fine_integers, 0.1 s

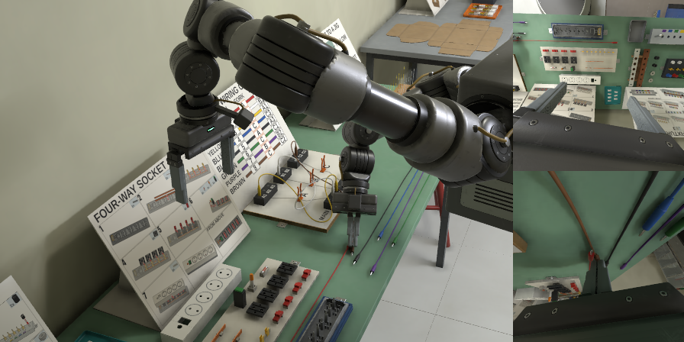R 429 -7 24, -31 58 -75, -87 -49 -1, 1. L 449 471 429, 0 0 -100, 0 100 0, 110. Base. Camera -252 1170 998, 56 -67 -49, -78 -62 -5
42913,-679,2430,-22802,13306,8441,52,44921,47079,42882,-4,31413,-5,11000,0,0,0

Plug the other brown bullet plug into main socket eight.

42918,-781,2139,-22870,13373,8392,0,44998,47034,42906,-4,31418,4,11000,0,0,-2
